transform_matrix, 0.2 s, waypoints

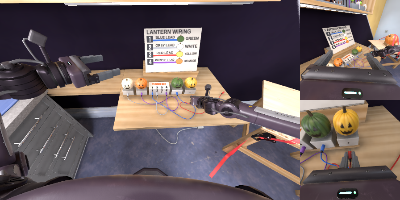R 605 -279 53, 81 4 -59, 5 -100 0, 10. L 452 168 378, 71 -67 -19, -69 -72 -3, 110. Base. Camera 132 3 568, 65 3 -76, 4 -100 0
right matrix: 0.589 0.051 0.806 0.605 0.030 -0.999 0.040 -0.279 0.807 0.001 -0.590 0.053; gripper: 0.010
left matrix: 0.118 -0.690 0.714 0.452 -0.154 -0.723 -0.673 0.168 0.981 -0.030 -0.191 0.378; gripper: 0.110
base: 0.000 0.000 0.000

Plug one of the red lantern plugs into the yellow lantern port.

right matrix: 0.590 0.052 0.806 0.620 0.029 -0.999 0.043 -0.275 0.807 -0.002 -0.590 0.051; gripper: 0.000
left matrix: 0.117 -0.690 0.715 0.452 -0.153 -0.723 -0.673 0.168 0.981 -0.031 -0.190 0.378
